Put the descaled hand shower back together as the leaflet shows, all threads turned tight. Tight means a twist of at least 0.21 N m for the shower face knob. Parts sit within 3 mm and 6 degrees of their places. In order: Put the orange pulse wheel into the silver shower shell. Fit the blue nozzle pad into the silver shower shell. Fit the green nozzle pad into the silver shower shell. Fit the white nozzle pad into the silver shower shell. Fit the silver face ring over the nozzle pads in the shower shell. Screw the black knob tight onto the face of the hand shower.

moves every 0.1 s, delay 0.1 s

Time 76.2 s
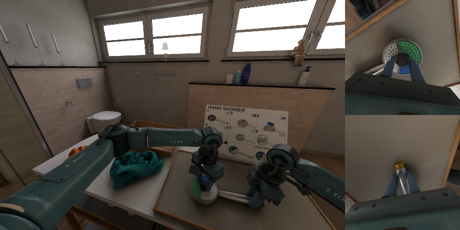C523 R573615318485599503476499403026e620574253 L532608329501600499439501579038e457553326

L500500500500443500500
L500500500500443500500
L500500500500443500500
L500500500500443501500
L500500500499443501500
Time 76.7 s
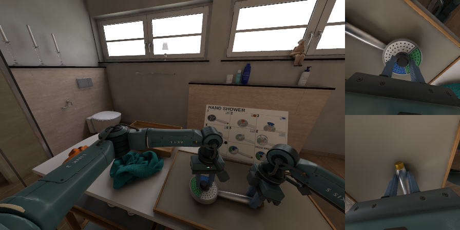C523 R573615318485599503476499403026e620574253 L532608329501600499401501486038e457554326

L500500500500443500500
L500500500500443500500
L500500500500443500500
L500500500500443501500
L500500500500443501500
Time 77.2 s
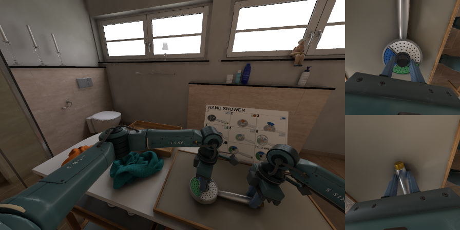C523 R573615318485599503476499403026e620574253 L532608330501600499465499406038e457555326

L500500500500443500500
L500500500500443500500
L500500500500443501500
L500500500500443501500
L500500500500443500500
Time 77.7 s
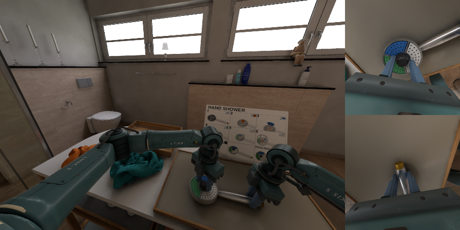C523 R573615318485599503476499403026e620574253 L532608330501600499566499425038e457557325

L500500500500443500500
L500500500500443501500
L500500500500443501500
L500500500500442500500
L500500500500448500500
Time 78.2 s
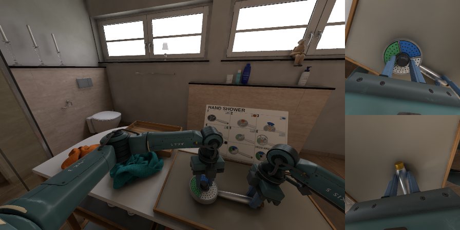C523 R573615318485599503476499403026e620574253 L532608330501600499595500532038e457559325

L500500500499457500500e501507499
L500500500500471500500
L500500500500487500500
hold
hold
